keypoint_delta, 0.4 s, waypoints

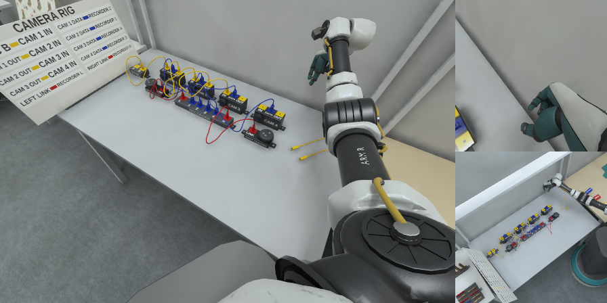R 337 440 694, -17 98 -7, 13 9 99, 16, tips 15 26 125, 15 69 127, 6 44 74, -10 40 66, -21 39 60. Base. Head -29 50. Camera 1402, 2 80 60, 100 -3 0

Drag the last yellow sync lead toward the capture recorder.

R500500500493495447507505553t500461497i500536496m500500499r500500500l500500500 B500500500
